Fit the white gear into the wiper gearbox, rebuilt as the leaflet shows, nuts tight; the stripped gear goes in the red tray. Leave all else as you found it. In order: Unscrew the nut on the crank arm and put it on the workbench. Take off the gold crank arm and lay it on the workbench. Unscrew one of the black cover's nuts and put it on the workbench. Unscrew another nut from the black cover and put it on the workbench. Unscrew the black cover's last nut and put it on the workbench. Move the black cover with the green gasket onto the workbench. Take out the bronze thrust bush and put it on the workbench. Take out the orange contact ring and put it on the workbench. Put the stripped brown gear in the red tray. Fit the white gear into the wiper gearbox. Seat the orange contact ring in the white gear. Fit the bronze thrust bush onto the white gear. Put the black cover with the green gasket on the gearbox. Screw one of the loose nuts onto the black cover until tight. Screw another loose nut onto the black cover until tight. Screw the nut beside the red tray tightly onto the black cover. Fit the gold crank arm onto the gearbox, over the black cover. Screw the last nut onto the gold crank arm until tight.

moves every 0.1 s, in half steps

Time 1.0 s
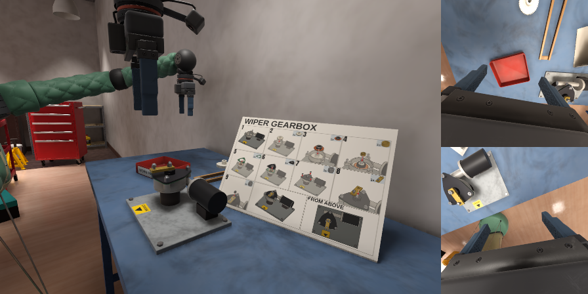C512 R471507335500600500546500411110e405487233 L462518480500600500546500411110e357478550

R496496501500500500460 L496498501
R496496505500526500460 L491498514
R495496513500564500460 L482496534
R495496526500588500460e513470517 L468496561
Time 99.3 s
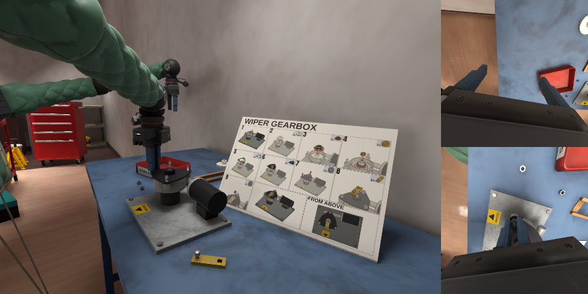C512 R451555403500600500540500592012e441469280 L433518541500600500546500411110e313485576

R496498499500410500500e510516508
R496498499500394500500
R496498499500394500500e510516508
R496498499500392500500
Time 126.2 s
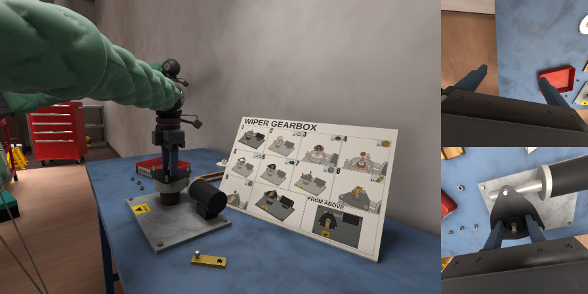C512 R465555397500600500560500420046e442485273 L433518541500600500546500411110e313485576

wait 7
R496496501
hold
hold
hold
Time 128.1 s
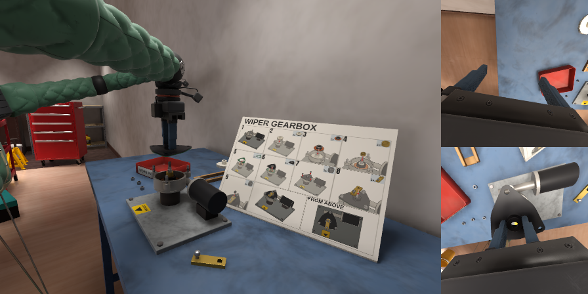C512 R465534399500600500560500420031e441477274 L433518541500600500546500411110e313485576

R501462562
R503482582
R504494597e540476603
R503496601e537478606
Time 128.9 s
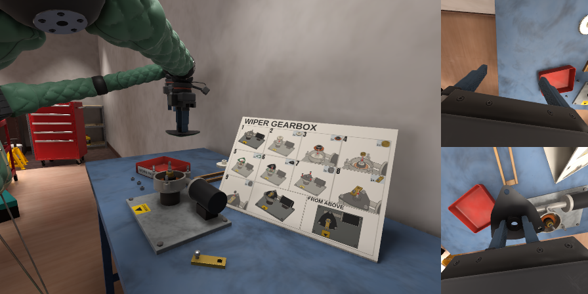C512 R467529437500600500560500420031e452467311 L433518541500600500546500411110e313485576

R504500597e521500609
R504506597e517506608
R504526597e516518610
R504550597e515530613
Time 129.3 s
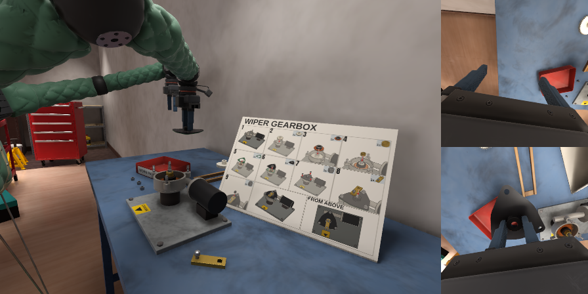C512 R469532459500600499560500420031e456467333 L433518542500600500546500411110e313485576

R504566597e515540615
R507576596e511546614
R507576596
R504580597
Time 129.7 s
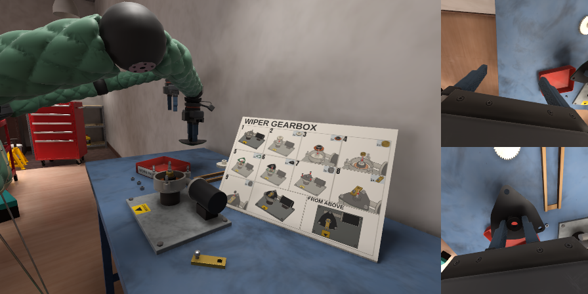C512 R470548481499600499560500420031e457474356 L433518542500600500546500411110e313485576

R504576586
R504578578
R504578554
R502576530e497556556
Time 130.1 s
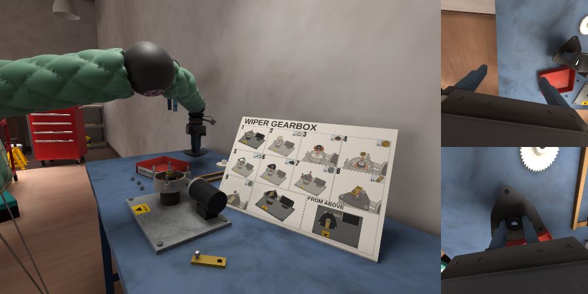C512 R471566498500600499560500420031e457485374 L433518542500600500546500411110e313485576

R500564511e498544535
R498546499
R499530496
R501518496
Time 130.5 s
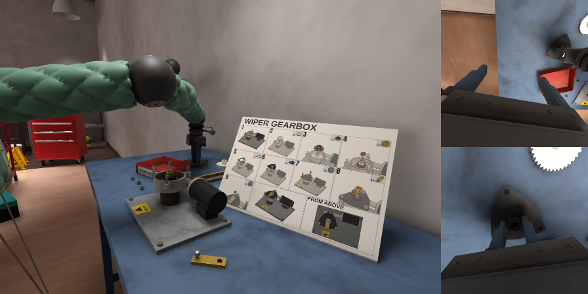C512 R471577500500600500560500420031e457490377 L433518541500600500546500411110e313485576

R501508498
R499502497500502500515
hold
hold
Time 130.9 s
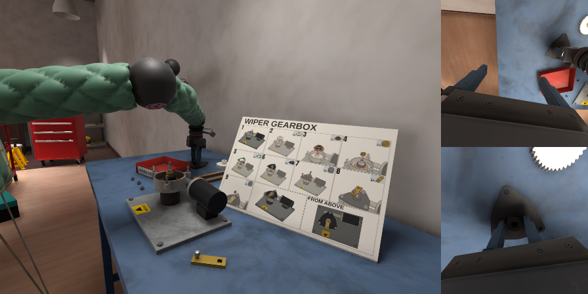C512 R471579500500600500559500419046e457491377 L433518542500600500546500411110e313485576

hold
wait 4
R499498496
hold
R499496496
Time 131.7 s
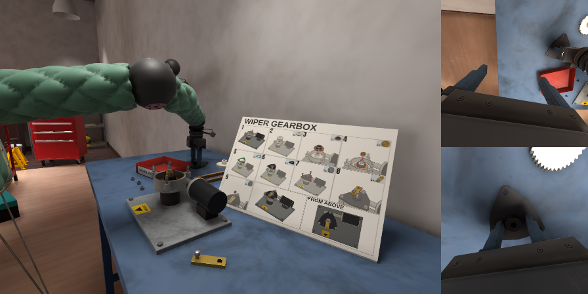C512 R471579500500600500559500419046e457492377 L433518542500600500546500411110e313485576

hold
hold
R499478497
R500456494500500500488
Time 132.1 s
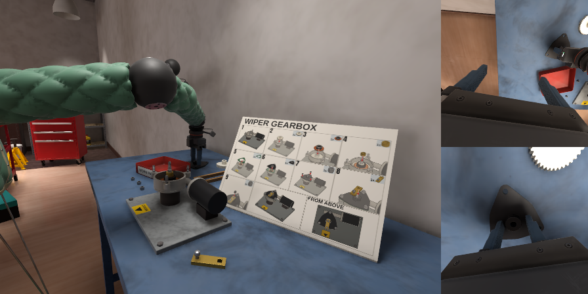C512 R471579500500600500559500419046e457491377 L433518542500600500546500411110e313485576

R498436480
R497424461
R495418437e503460448
R494420415e505460432
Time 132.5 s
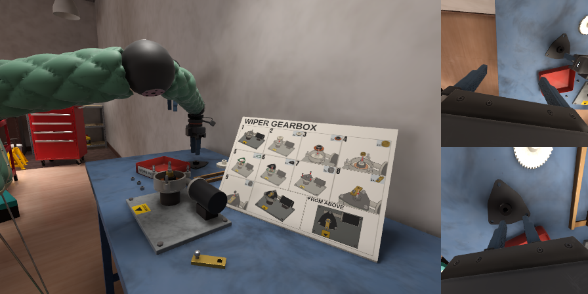C512 R471565494500600500559500419034e458482367 L433518542500600500546500411110e313485576

R493418406
R495418401
R495428401
R493440400e498480416
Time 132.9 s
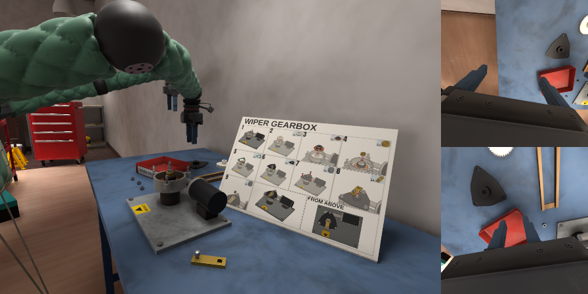C512 R470546471500600500559500419034e458473345 L433518541500600500546500411110e313485576

R492470402e497492418
R493494400e499508419
R493508400e497516418
R495506401e494516420
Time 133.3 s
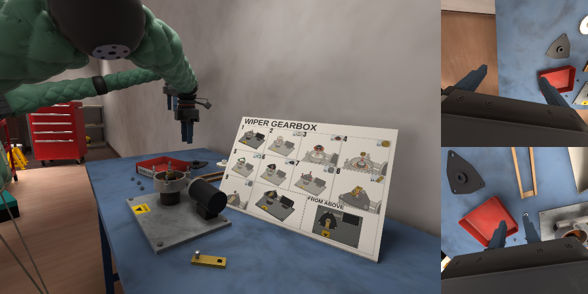C512 R468543453500600500559500419034e456471324 L433518541500600500546500411110e313485576

R493502398e491516416
R493498400e488516415
R493498400e484518418
R493498400e481520417
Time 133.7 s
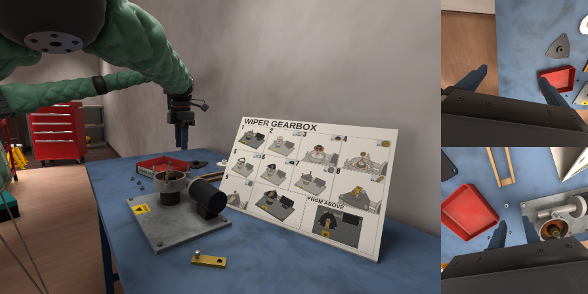C512 R467544428500600500559500419034e452474303 L433518541500600500546500411110e313485576

R492496402e478520418
R492498402e474522417
R493498406e472524422
R493498413e472524429
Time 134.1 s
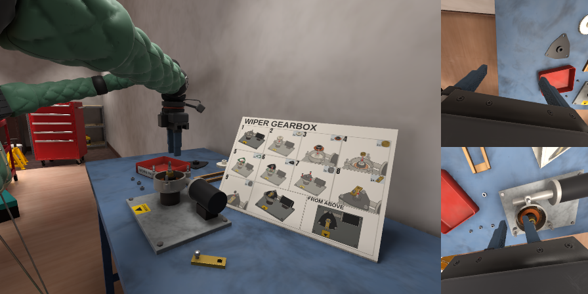C512 R466544407500600500559500419034e445478282 L433518541500600500546500411110e313485576

R494496432e479518450
R497496454
R497498478
hold
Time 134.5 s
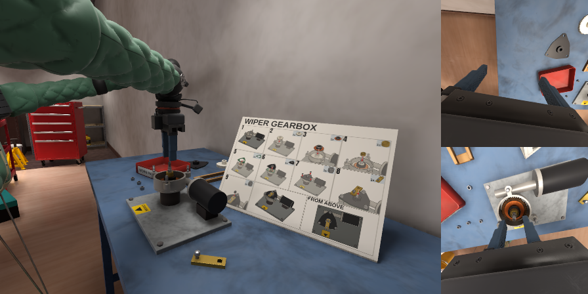C512 R465544397500600500559500419034e441481273 L433518541500600500546500411110e313485576

hold
hold
hold
R496496499
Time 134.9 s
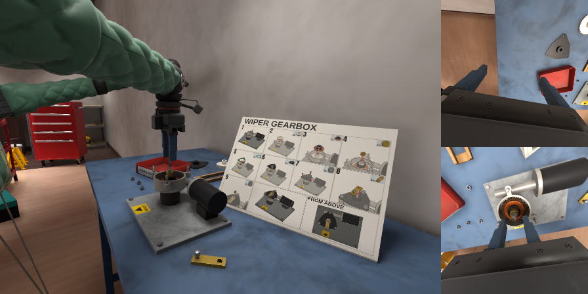C512 R465544397500600500559500419034e441481273 L433518541500600500546500411110e313485576

R496496501
hold
hold
hold
R496516501
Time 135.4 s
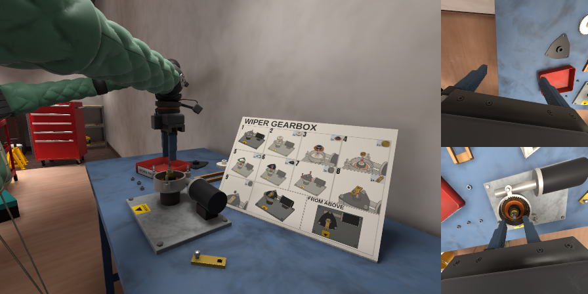C512 R465544397500600500559500419034e441481273 L433518541500600500546500411110e313485576

R496536501
R498546499
R500542500e511514512
R498534499e510508514
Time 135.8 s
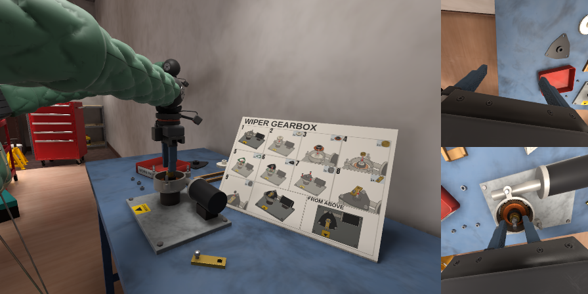C512 R465553397500600500559500419034e442484273 L433518541500600500546500411110e313485576

R498518499
R496506499
R496500499
hold
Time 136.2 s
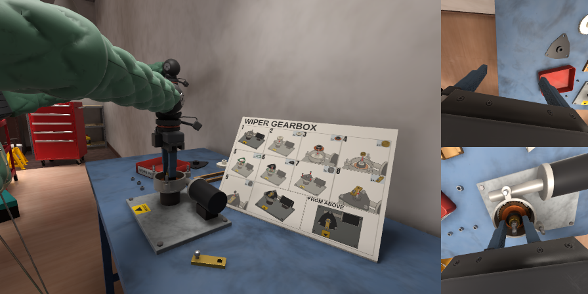C512 R465556397500600500559500419034e442485273 L433518541500600500546500411110e313485576

R497498501500498500478
hold
hold
R498496499
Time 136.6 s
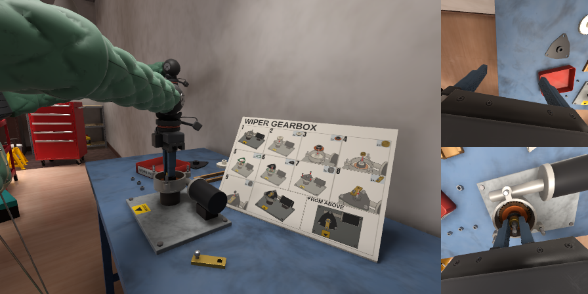C512 R465556397500600500560500420020e442485273 L433518541500600500546500411110e313485576

hold
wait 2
R498496499501500498490
hold
R497498501
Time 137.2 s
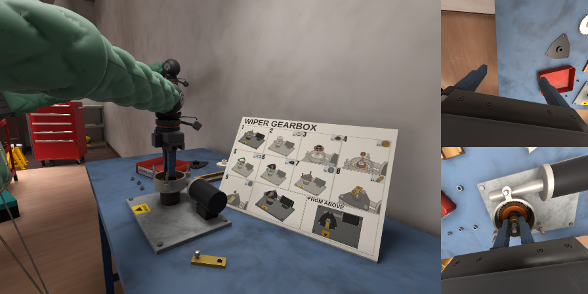C512 R465556397500600500560500420020e442485273 L433518541500600500546500411110e313485576

hold
hold
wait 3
R498478499
R498460499
